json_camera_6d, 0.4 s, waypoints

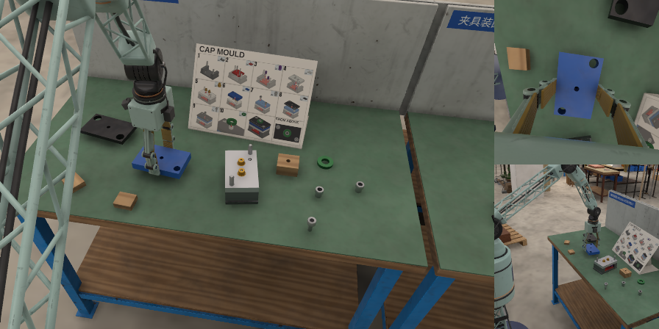R -274 -24 1258, -2 70 71, 27 -68 68, 99. Base. Camera 943, 2 -70 -71
{"arm": {"position": [-0.274, -0.024, 1.258], "rotation": [-0.962, -0.209, 0.175, 0.272, -0.681, 0.679], "gripper": 0.099}, "base": [0.000, 0.000, 0.000]}

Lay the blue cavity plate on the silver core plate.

{"arm": {"position": [-0.180, -0.051, 1.200], "rotation": [-0.740, -0.492, 0.459, 0.672, -0.517, 0.530], "gripper": 0.090}, "base": [0.000, 0.000, 0.000]}
